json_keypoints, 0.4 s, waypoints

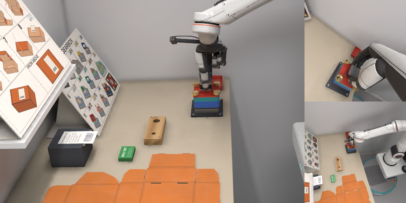R 474 -244 914, -1 0 -100, -2 -100 0, 36, tips 21 38 176, 34 95 178, 9 96 178, -15 61 80, -31 59 72. Base. Camera 423 1433 1677, 13 -89 -44, -99 -11 -9
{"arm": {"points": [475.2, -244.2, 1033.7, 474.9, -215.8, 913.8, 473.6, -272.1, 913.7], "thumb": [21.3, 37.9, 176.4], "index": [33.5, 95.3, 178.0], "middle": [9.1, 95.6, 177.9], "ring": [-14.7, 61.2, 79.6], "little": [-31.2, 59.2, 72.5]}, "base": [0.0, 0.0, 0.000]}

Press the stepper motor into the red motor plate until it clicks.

{"arm": {"points": [474.7, -244.1, 1024.7, 474.3, -223.2, 904.8, 473.3, -264.4, 904.7], "thumb": [24.2, 64.7, 168.4], "index": [31.7, 80.6, 174.0], "middle": [8.6, 82.6, 173.5], "ring": [-15.0, 61.7, 79.2], "little": [-30.6, 59.1, 72.4]}}
